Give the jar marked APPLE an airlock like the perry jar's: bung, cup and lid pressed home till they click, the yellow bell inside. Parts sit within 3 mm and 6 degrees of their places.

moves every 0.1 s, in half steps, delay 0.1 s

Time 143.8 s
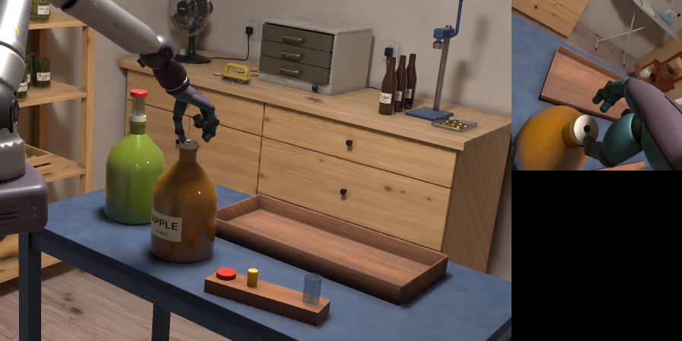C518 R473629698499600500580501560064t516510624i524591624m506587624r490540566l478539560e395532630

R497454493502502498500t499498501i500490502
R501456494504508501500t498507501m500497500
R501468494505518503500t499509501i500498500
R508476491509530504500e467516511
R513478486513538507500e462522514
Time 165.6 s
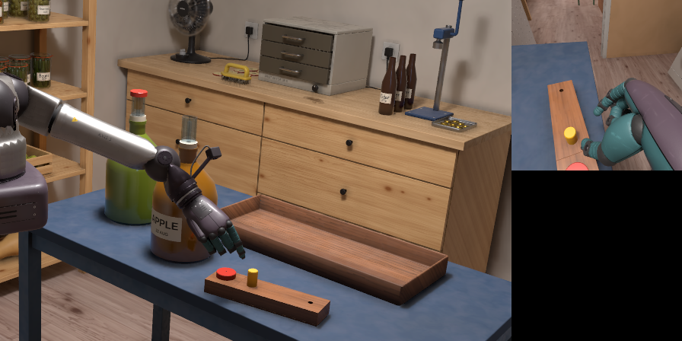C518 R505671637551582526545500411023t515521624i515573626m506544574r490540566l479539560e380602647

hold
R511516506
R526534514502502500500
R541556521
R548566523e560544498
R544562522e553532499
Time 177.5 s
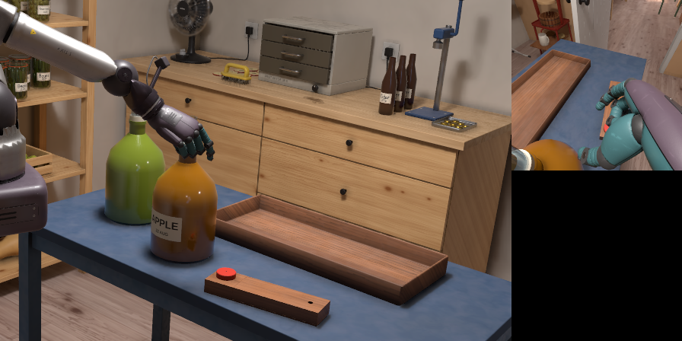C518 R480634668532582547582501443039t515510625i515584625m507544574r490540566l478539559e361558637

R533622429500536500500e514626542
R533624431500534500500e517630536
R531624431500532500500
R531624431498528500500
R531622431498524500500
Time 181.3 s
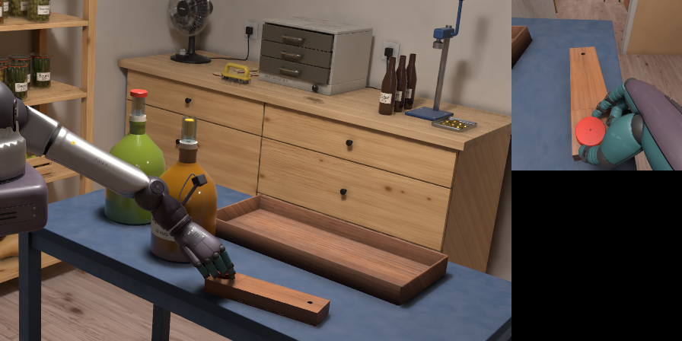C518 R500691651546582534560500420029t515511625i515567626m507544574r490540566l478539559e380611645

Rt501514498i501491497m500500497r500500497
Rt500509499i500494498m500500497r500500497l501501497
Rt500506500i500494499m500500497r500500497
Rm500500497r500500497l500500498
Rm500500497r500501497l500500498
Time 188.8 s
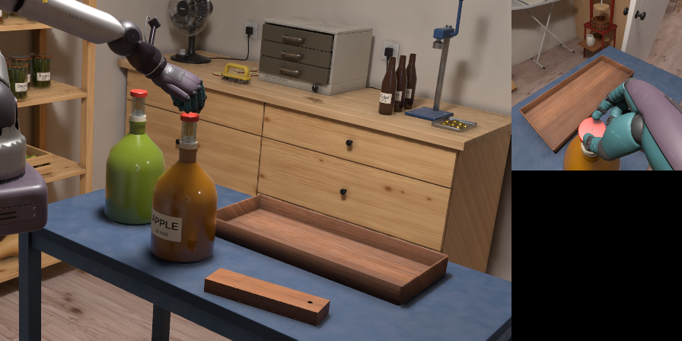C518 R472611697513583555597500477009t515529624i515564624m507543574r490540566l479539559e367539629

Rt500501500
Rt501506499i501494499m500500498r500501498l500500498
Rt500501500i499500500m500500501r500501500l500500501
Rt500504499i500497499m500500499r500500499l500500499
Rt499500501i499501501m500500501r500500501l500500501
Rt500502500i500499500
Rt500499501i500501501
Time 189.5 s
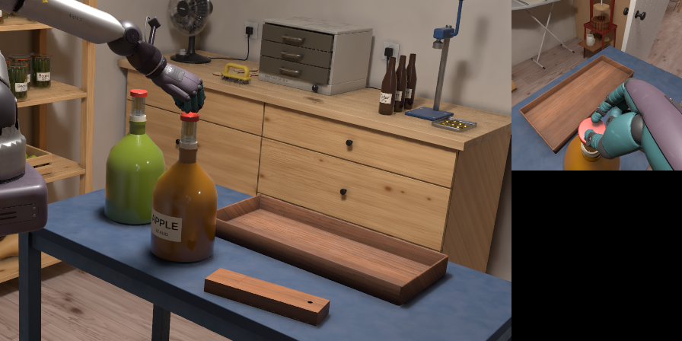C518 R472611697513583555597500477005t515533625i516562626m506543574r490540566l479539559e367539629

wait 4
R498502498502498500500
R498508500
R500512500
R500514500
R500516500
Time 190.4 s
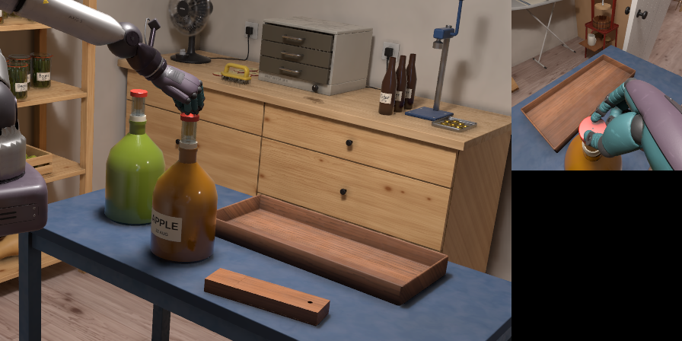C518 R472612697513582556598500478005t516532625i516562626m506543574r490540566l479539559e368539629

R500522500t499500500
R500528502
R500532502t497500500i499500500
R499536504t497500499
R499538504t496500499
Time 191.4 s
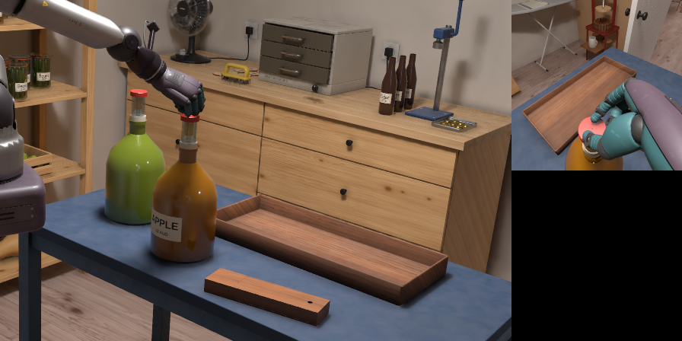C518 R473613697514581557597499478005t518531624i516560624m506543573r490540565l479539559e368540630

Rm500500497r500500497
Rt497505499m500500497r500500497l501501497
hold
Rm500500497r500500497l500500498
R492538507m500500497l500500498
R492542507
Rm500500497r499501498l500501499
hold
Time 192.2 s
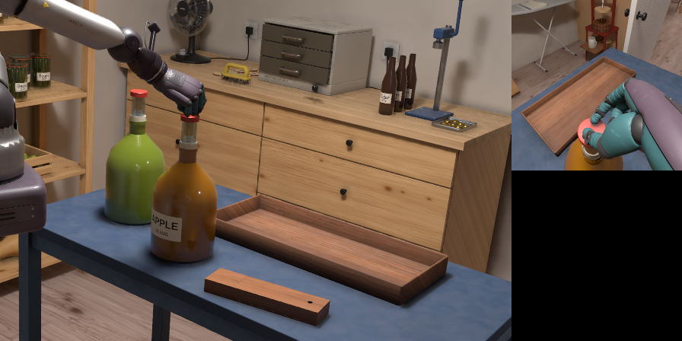C518 R473613697515581557597498477001t519534623i517557623m506544565r490541558l479540553e368541631

hold
R493528505
R491516502
R492504500
R490494498m500501500r500501499l500501499
R492488498
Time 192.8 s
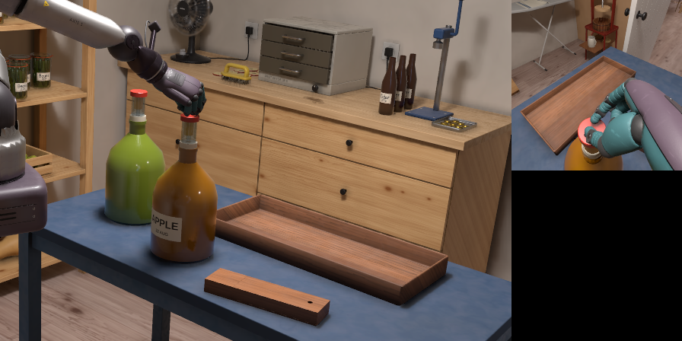C518 R473613697513582556597499478000t517538622i516557624m506544564r490541558l478541553e368540630

R495484497500500502500
Rt498494502i499506502m500499506r500499505l501498504
R501488494t499494502
Rl500499503
Rm500500502r500500502l500500502
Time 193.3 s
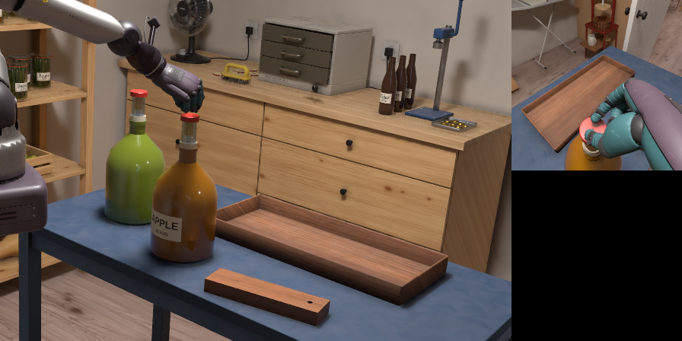C518 R472611697513582555597500478004t515533624i516561625m507543570r490541562l479540556e367539629

Rm500500502r500500502
Rm500500502r500500502l500500502
Rt500494500i500506500m500500502r500500502
Rt500482500i500518500m500500502r500500502l500500502
R499498496m500500502
hold
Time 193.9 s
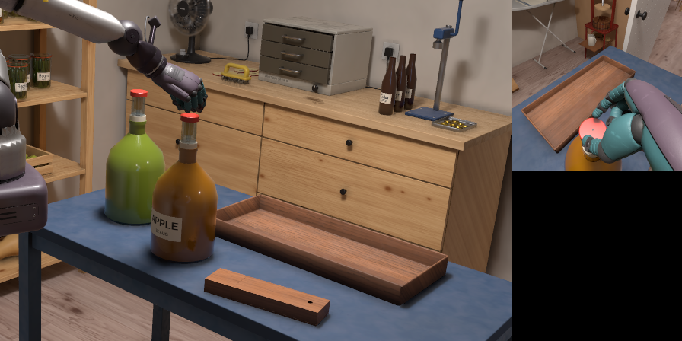C518 R472611697513582555597500478027t515518624i515576626m507543573r490541565l478540559e368539629

hold
Rl501499500
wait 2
R498500498
R498504498
R498506498
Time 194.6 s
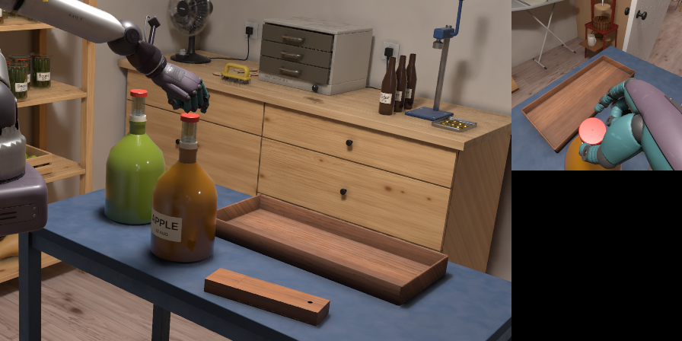C518 R472611697513582555597500478032t515514624i515580625m507543574r490541566l479539559e367539629

R501512496
R501516496
R501520496
R499522496
R499522496
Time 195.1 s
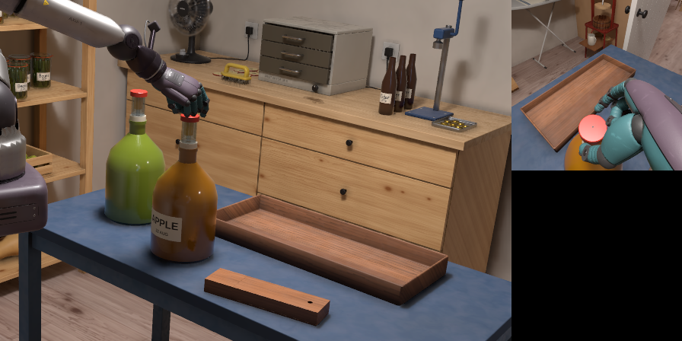C518 R472614697513582555597500478032t515514624i515580625m507543574r490541566l479539559e368540630

R501518496
hold
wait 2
R498500498
hold
hold
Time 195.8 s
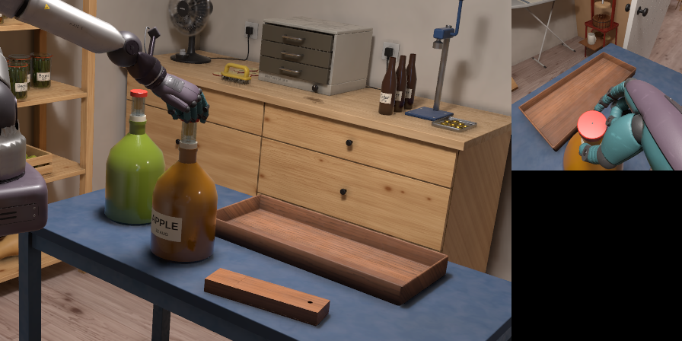C518 R472617697513582555597500478032t515514624i515580625m507543574r490541566l479539559e368541631

hold
Rt500505500i500495500
hold
Rt500505500i500495500
Rt500504500i499500500
Rt500504500i500501500
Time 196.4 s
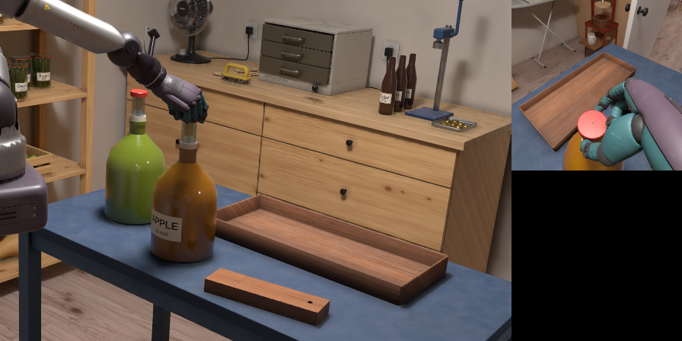C518 R472617697513582555597500478025t515520624i515577626m507543574r490541566l479539559e368541631

Rt500499500i500498500
Rt500499500i500496500m500500499r500500499l500500499
Rt500500499m500500498
Rt500502500r500500498l500501499
Rl500501499
Rm500500499
Rt500501500
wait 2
R499494496
R499492496498502500500
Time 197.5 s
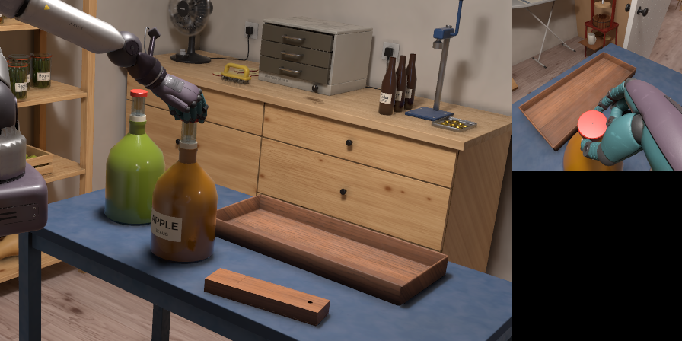C518 R472617697513582555597500478025t515520624i515576626m507543572r490541564l479540558e368541631

R499490496
R498488498
R499488496
R499488496
hold
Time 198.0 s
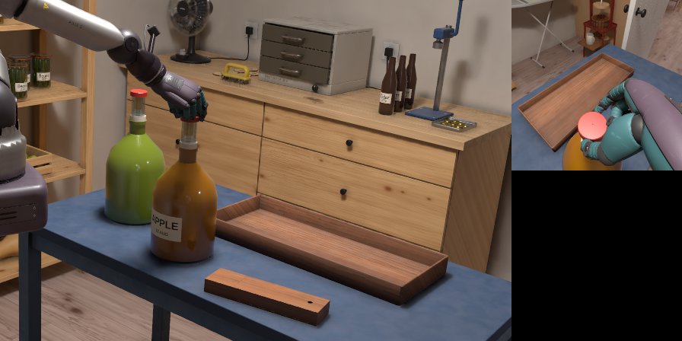C518 R472615697513583554597500477025t515520624i515576626m507543572r490541564l479540558e367541630

hold
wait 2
Ri500498500
R498494498t500499500i501500500
R498492498t500498500i500502500
R499488496t500495500i500504500
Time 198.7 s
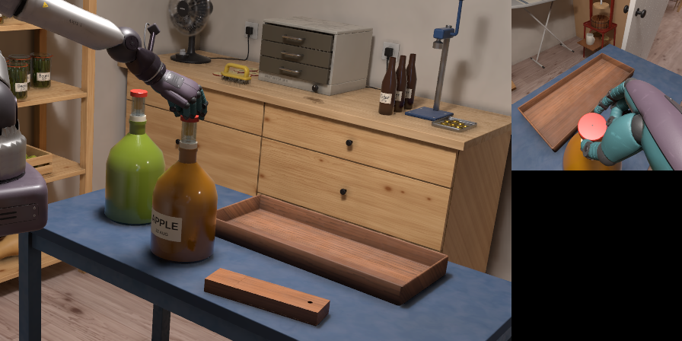C518 R472614697513583555597500477026t515519624i515577626m507543572r490541564l479540558e367541630

R499480494t500490500i500510499m500500501r500500501
R500470490t500479500i500519499m500500502l500500501
R497456483r500500502e489482483
R494442472e485474472
R489430457m500500501l500499501e480462459
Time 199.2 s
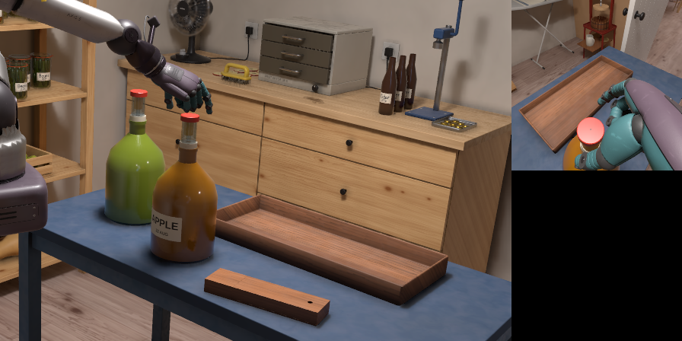C518 R471608696513583554597500477057t515498625i515597625m507543573r490540565l478540559e366538628

R486422442e477452446
R484420431e474446437
R483420427e473448433
R483430427e475454433
R483446433e478462440
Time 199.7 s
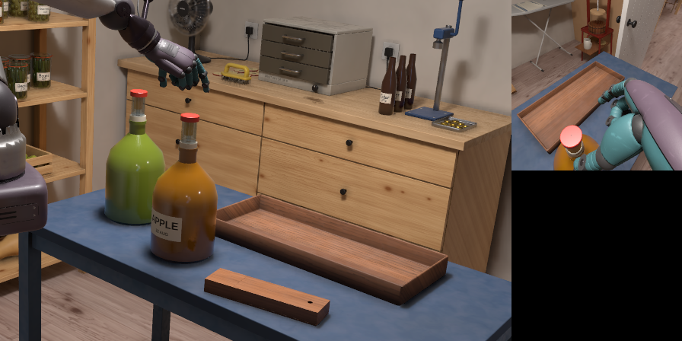C518 R469593684513583555597500477059t515496624i515597625m507543574r490540566l478539559e361528615

R490466451e484476460
Re490488479
R499492487
hold
hold
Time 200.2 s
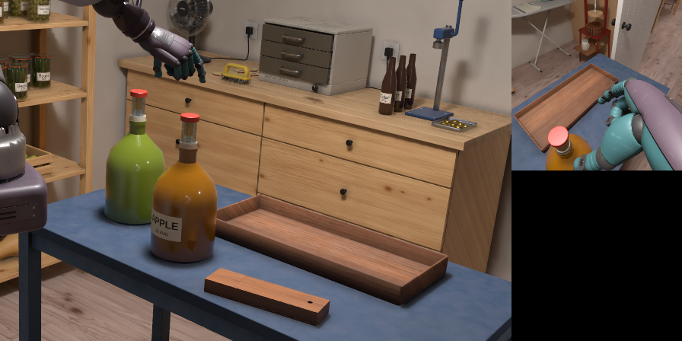C518 R467589678513583555597500477059t515496624i515597625m507543574r490540566l478539559e359524610

hold
hold
hold
hold
hold
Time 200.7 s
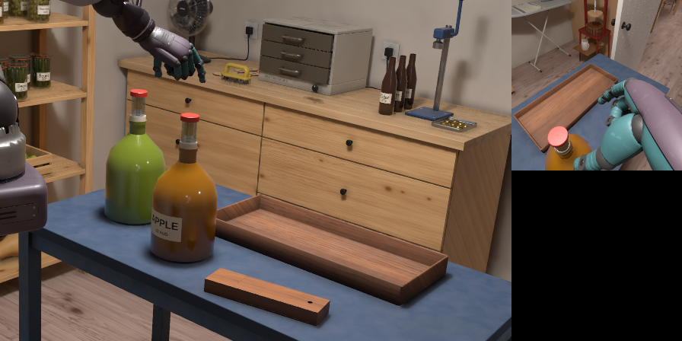C518 R467589678513583555597500477059t515496624i515597625m507543574r490540566l478539559e359524610

hold
hold
hold
hold
hold
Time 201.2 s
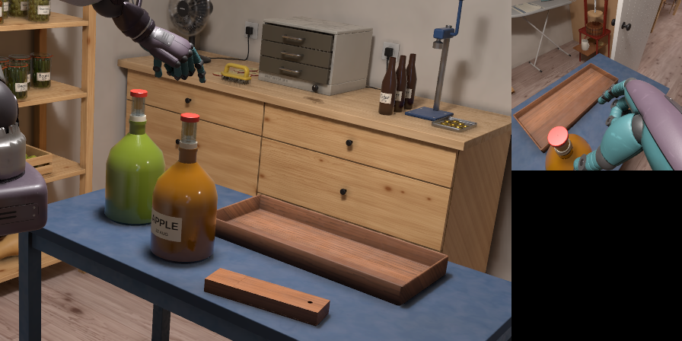C518 R467589678513583555597500477059t515496624i515597625m507543574r490540566l478539559e359524610

done
